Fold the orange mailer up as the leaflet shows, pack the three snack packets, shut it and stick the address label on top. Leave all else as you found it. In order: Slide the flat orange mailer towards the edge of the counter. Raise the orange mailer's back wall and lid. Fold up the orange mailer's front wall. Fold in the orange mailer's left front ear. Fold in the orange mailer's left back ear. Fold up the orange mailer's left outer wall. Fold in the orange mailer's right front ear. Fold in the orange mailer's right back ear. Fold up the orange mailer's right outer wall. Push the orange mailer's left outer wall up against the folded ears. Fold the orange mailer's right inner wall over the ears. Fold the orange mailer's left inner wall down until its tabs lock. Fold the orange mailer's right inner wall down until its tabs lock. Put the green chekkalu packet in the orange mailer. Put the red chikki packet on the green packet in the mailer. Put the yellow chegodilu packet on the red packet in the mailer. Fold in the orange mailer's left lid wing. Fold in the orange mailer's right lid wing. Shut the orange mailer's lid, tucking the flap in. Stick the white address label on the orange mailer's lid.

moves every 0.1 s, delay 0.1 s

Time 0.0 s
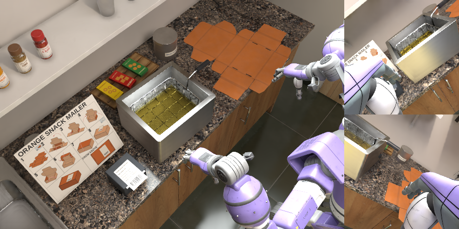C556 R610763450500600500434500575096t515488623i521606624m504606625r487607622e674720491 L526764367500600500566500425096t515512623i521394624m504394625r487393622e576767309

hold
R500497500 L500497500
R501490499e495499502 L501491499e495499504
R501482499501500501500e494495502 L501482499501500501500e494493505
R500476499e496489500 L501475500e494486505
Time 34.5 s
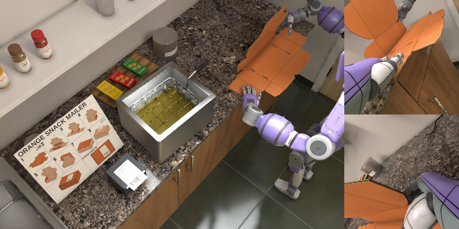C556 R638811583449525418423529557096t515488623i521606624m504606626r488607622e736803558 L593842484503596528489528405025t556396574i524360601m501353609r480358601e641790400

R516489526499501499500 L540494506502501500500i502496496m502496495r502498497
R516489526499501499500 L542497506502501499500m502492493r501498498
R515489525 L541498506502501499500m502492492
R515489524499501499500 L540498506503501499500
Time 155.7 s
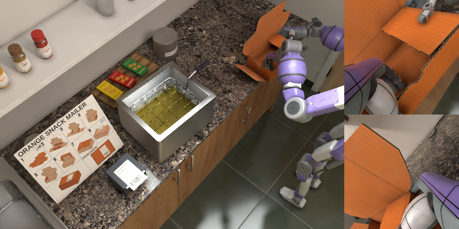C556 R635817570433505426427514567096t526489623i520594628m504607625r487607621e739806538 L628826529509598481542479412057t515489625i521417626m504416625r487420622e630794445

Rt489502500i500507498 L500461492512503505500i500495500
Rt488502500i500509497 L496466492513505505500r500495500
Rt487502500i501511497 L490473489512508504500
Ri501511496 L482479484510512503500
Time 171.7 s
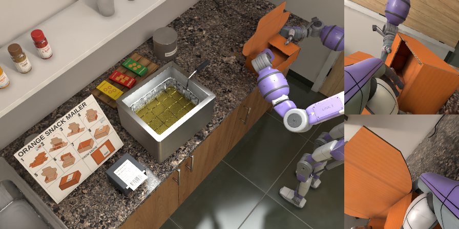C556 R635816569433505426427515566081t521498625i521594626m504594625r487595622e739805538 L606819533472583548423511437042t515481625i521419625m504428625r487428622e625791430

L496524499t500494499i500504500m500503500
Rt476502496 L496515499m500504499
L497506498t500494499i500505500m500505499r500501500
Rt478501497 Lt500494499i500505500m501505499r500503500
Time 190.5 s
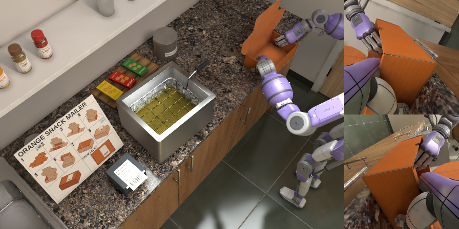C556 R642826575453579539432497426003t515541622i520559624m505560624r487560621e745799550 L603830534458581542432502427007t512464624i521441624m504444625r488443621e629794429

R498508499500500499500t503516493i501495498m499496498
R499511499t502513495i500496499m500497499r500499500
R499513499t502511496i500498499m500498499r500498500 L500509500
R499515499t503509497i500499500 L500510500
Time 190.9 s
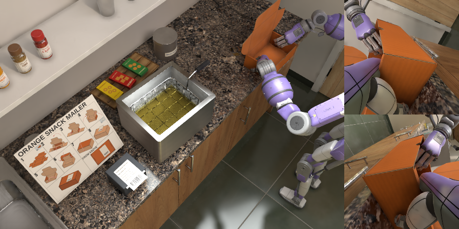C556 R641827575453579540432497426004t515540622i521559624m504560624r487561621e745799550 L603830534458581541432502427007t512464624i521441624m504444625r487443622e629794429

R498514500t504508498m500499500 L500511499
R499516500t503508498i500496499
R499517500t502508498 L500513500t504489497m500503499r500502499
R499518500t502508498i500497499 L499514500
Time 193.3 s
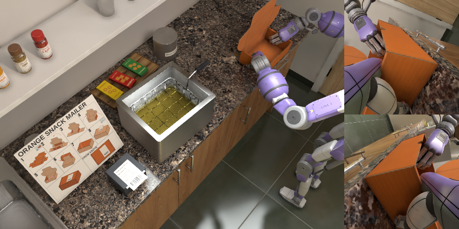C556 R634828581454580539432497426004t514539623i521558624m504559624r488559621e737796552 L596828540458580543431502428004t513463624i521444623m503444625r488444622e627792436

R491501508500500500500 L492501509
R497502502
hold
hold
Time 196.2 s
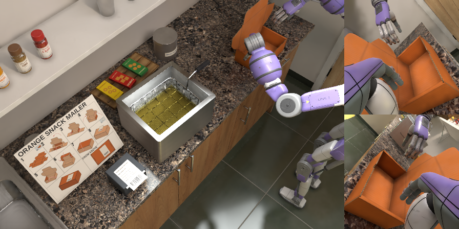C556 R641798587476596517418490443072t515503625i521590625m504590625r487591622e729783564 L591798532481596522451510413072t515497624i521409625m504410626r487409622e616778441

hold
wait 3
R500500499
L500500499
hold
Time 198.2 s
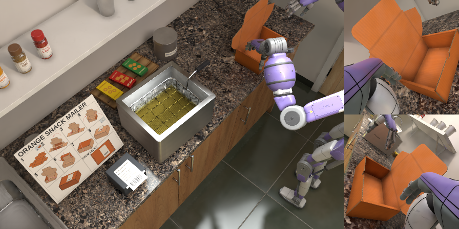C556 R656792590469595507409472468072t515503625i521591625m504591625r487591622e745787562 L597795519492600504523506403096t516512623i521394624m504394626r487393621e619783429

R515494502495508503500 L505497498498478497500
R515494501495508503500 L507498498498477497500
R515493501495507503500 L508498498499477498500
R515494502494507503500 L508498499499478498500
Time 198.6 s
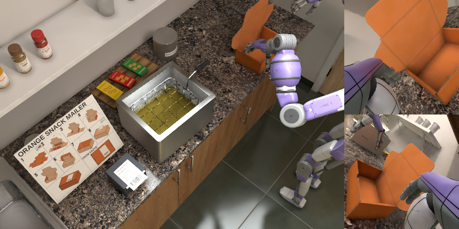C556 R662789591465594504408466481072t515503625i521591625m504591625r487591622e752789560 L600794518496600499555502417096t516512623i521394624m504394626r487393621e620785434

R514494502495507503500 L508498499500478498500
R514494502495507503500 L511498498500477499500
R513494501495506503500 L512499497501479499500
R509496500497504502500 L508499498501487499500
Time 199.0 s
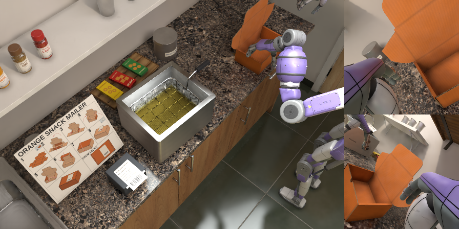C556 R668786592461592500408461493072t515503625i521591625m504591625r487591622e757791558 L603793517499600499580500440096t516512623i521394624m504394626r487393621e622787440

hold
hold
L500501500499500500500
hold
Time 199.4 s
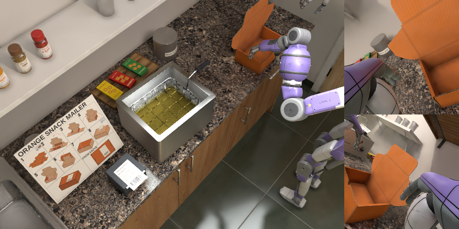C556 R670785592459591499409459498072t515503625i521591625m504591625r487591622e759792557 L605793516500600501586500450096t516512623i521394624m504394626r487393621e624788442

L500500500
hold
Le488488492
Le477474485
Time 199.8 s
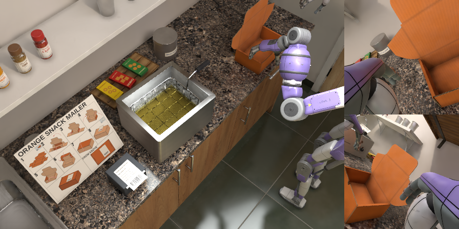C556 R670785592459591499409459498072t515503625i521591625m504591625r487591622e759792557 L606793516500600500587500450096t516512623i521394624m504394626r487393621e622786441

R500500500 L500499500e474467483
Le476465484
Le479464486
Le481464488
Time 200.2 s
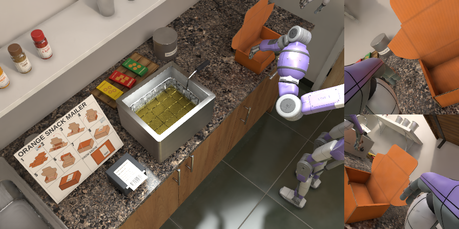C556 R670785592459591499409459498072t515503625i521591625m504591625r487591622e759792557 L606793516500600500587500450096t516512623i521394624m504394626r487393621e614776436

Le483464490
Le486464492
Le488463494
Le491465496
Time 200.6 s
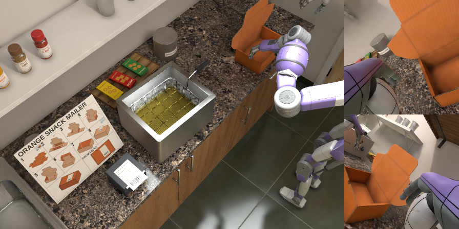C556 R670785592459591499409459498072t515503625i521591625m504591625r487591622e759792557 L606793516500600500587500450096t516512623i521394624m504394626r487393621e606760433

Le493465498
Le495465499
Le496465501
Le498466502
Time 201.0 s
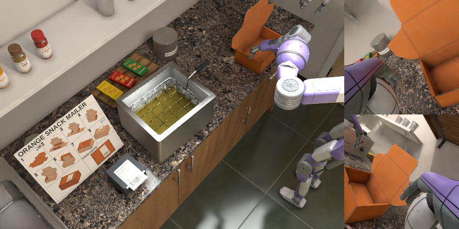C556 R670785592459591499409459498072t515503625i521591625m504591625r487591622e759792557 L606793516500600500586500450096t516512623i521394624m504394626r487393621e603745432

Le499465504
Le501464505
Le503464507
Le506462509
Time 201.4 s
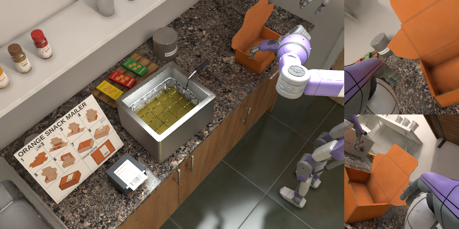C556 R670785592459591499409459498072t515503625i521591625m504591625r487591622e759792557 L606793516500600500586500450096t516512623i521394624m504394626r487393621e603730433

Le508463511
Le510462513
L499499500e512464514
Le508477509
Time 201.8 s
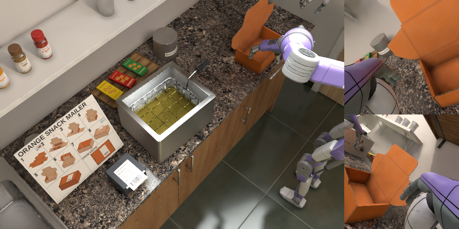C556 R670785592459591499409459498072t515503625i521591625m504591625r487591622e759792557 L606793516500600500586500450096t516512623i521394624m504394626r487393621e606713438

hold
hold
hold
hold
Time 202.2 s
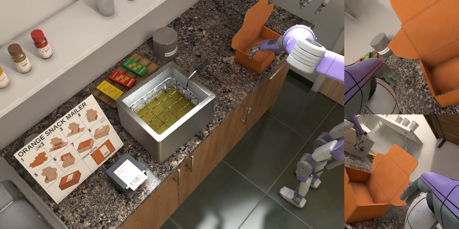C556 R670785592459591499409459498072t515503625i521591625m504591625r487591622e759792557 L605793516500600500586499450096t516512623i521394624m504394626r487393621e608708440

hold
B500502498
B501505496
B501508494
B501511492
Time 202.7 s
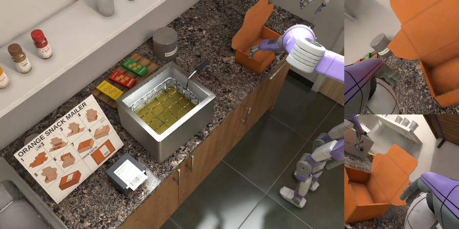C556 R671785592459591500409459498072t515503625i521591625m504591625r487591622e759792556 L605793517500600500586500449096t516512623i521394624m504394626r487393621e607708440

B501513489
B501516487
B501518485
B502521483
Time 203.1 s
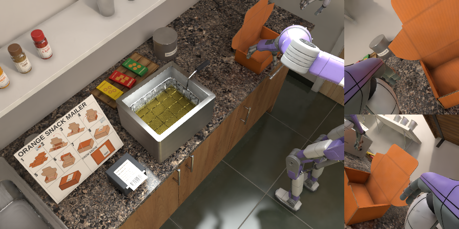C556 R670785589459591501409459501072t515503625i521591625m504591625r487591622e757792551 L603793516500600500584499446096t516512623i521394624m504394626r487393621e602708440

B502523481
B503526479
B503527478
B503530476
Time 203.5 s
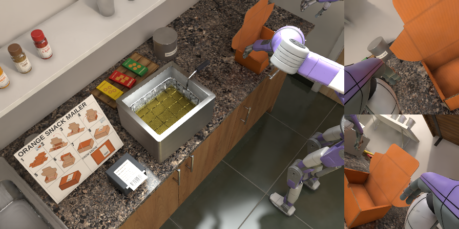C556 R670785585459591503409459506072t515503625i521591625m504591625r487591622e755792542 L598793516500600500581499442096t516512623i521394624m504394626r487393621e594708440

B503532475
B503533474
B503535471
B503536470
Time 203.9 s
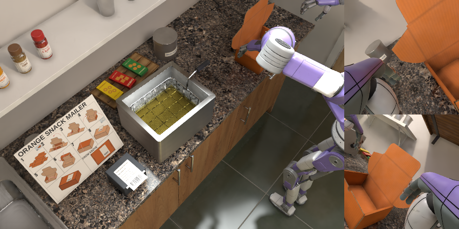C556 R668785579459591506410459513072t515503625i521591625m504591625r487591622e750792530 L592793516500600500577499436096t516512623i521394624m504394626r487393621e581708440

B504537470
B504538470
B504540468
B504539468
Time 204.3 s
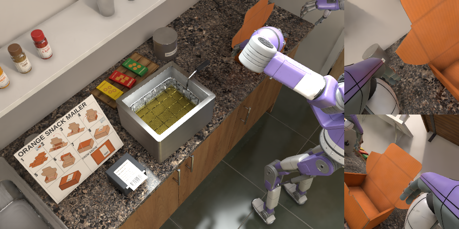C556 R667785573460591510411459521072t515503625i521591625m504591625r487591622e743792516 L584793516500600500571500429096t516512623i521394624m504394626r487393621e567708442

B504539468
B504540467
B504540467
B504540468
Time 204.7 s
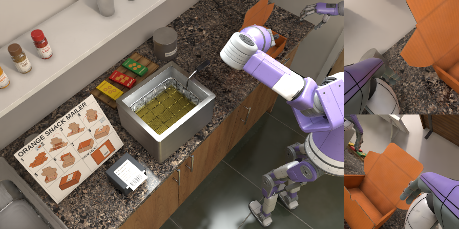C556 R664785566461591514414459530072t515503625i521591625m504591625r487591622e735792502 L577793518500600499563499423096t516512623i521394624m504394626r487393621e552708446

B504539469
B504538469
B504537470
B504537470
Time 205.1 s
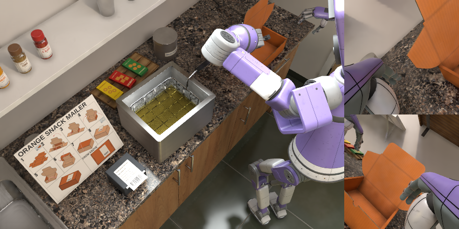C556 R660785559463591517417459538072t515503625i521591625m504591625r487591622e725792489 L569793520500600500556499417096t516512623i521394624m504394626r487393621e538708450

B504535472
B503534472
B503532474
B503530476
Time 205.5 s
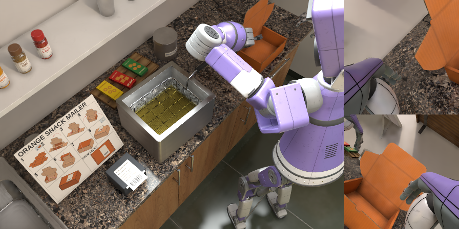C556 R657785554465591521421459545072t515503625i521591625m504591625r487591622e715792478 L562793523500600499548499412096t516512623i521394624m504394626r487393621e525708456

B503529477
B502527478
B502524480
B502522482
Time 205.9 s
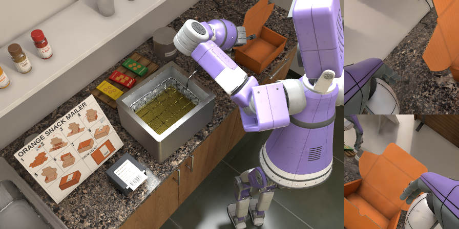C556 R653785550466591523424459550072t515503625i521591625m504591625r487591622e706792470 L557793525500600499542499409096t516512623i521394624m504394626r487393621e515708461

B502519485
B501517486
B501515488
B501512491
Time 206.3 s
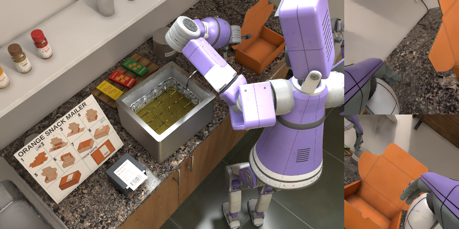C556 R651785547467591525426459554072t515503625i521591625m504591625r487591622e700792465 L553793527500600499537499407096t516512623i521394624m504394626r487393621e509708465

B501509493
B501506495
hold
hold
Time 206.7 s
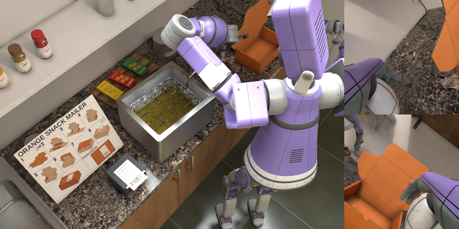C556 R649785546468591525428459556072t515503625i521591625m504591625r487591622e696792462 L552793528500600499535499406096t516512623i521394624m504394626r487393621e506708467

hold
hold
Lt500503499i500496498m500498499
Lt499511495i500488494m500491495r500496498
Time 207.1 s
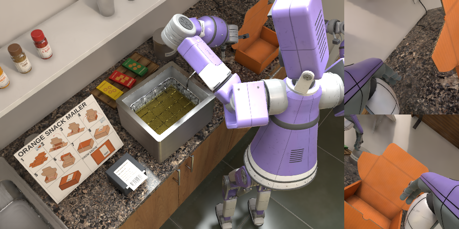C556 R650785546468591525428459556072t515503625i521591625m504591625r487591622e696792463 L552793528500600500535499406096t516512623i521394624m504394626r487393621e506708467

Lt498518490i500483490m500483490r500491495
Lt501519487i500479484m500482487r500482488
Lt499513489i500487489m500489491r500482486
Lt500507493i500494493m500491492
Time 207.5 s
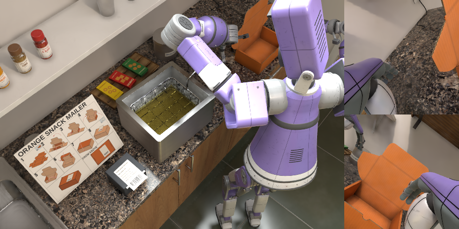C556 R650785546468591525428459556072t515503625i521591625m504591625r487591622e696792463 L552793528500600499535499406096t515532612i521373611m504376614r487379613e506708467

Lt500503496r500493494
hold
L497500502501500499500t500497503i500503503m500503503r500502502
L484501512505500495500t500497502i500502501m500502501e477521486
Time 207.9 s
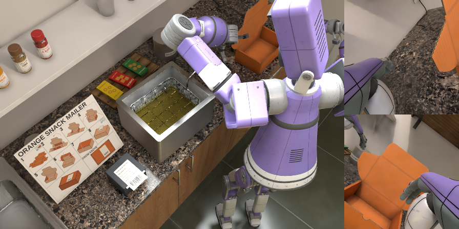C556 R650785546468591525428459556072t515503625i521591625m504591625r487591622e696792463 L552793528500600500535499406096t515536606i521371607m504370608r487370605e506708467

L468503522510500491500t500489508i499506504m500505502e462540474
L456504525513498491500t500499500i499500500m500501500r500501501e463544469
L452503525514495493500t500492505i500505503m500503502e472534471
L454503522513491496500t500504498i500499500m500499501e483522479
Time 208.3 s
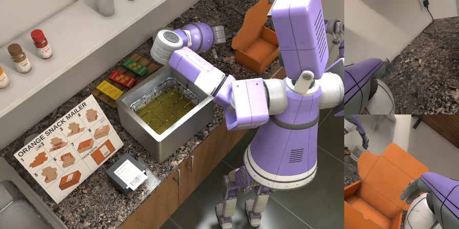C556 R650785546468591525428459556072t515503625i521591625m504591625r487591622e696792463 L541794536510599511536507407096t515529612i521375610m504374611r487373607e494721459

L457503519512488499500t500497502i500502502m500501501e491515488
L458503515510486502500t500505497i500498499m500499500
L462503510507484504500
L466503506504484506500
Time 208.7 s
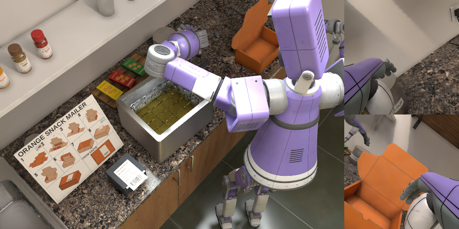C556 R650785546468591525428459556072t515503625i521591625m504591625r487591622e696792463 L522795545509595530551521417096t515529612i521376611m504374612r487373608e489728452

L468503504501484506500
L469504501499483506500e505499509
L469504500497483506500e507497511
L467506500494484505500e507498511
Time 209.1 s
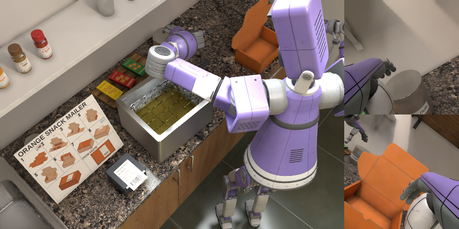C556 R650785546468591525428459556072t515503625i521591625m504591625r487591622e696792463 L507796547493594532567528432096t515533610i521374610m504374612r487373608e490730454

L465507500491486503500e507498511
L462510499488487500500
L459510498487489498500
L455512496486492496500
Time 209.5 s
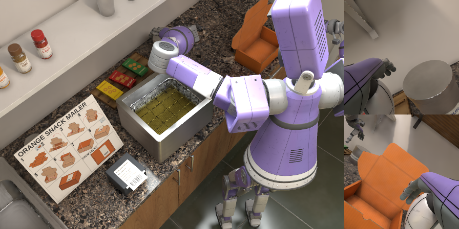C556 R650785546468591525428459556072t515503625i521591625m504591625r487591622e696792462 L491799546484597518580523444096t515533610i521374610m504374612r487373608e493729459

L453514494487495494500
L451513491490499493500e498506498
L451513488493503492500e495507493
L450512485499506492500e490509484
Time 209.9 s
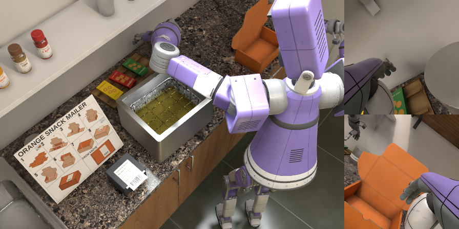C556 R650785546468591525428459556072t515503625i521591625m504591625r487591622e696792463 L471805543492600498585506448096t515533610i521374610m504374612r487373608e493732460

L455511483503507492500e487511480
L471507488503505495500
L490503496
hold
